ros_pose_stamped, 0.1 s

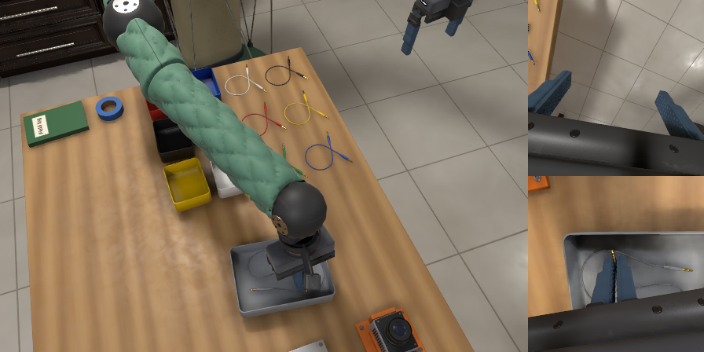R 1132 -343 826, 22 -2 -98, -9 -100 0, 5. L 860 124 1008, 0 0 -100, 0 100 0, 110. Camera 1346 -541 1634, -47 26 -84, 48 88 0
right_pose: {position: {x: 1.1320, y: -0.3433, z: 0.8263}, orientation: {x: 0.993, y: -0.047, z: 0.111, w: 0.006}}
right_gripper: {position: 0.0046}
left_pose: {position: {x: 0.8595, y: 0.1243, z: 1.0076}, orientation: {x: 0.000, y: -1.000, z: -0.001, w: 0.001}}
left_gripper: {position: 0.1100}

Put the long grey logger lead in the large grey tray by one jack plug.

right_pose: {position: {x: 1.1352, y: -0.3441, z: 0.8261}, orientation: {x: 0.992, y: -0.040, z: 0.120, w: 0.008}}
right_gripper: {position: 0.0002}
left_pose: {position: {x: 0.8594, y: 0.1245, z: 1.0078}, orientation: {x: 0.000, y: -1.000, z: -0.001, w: 0.001}}
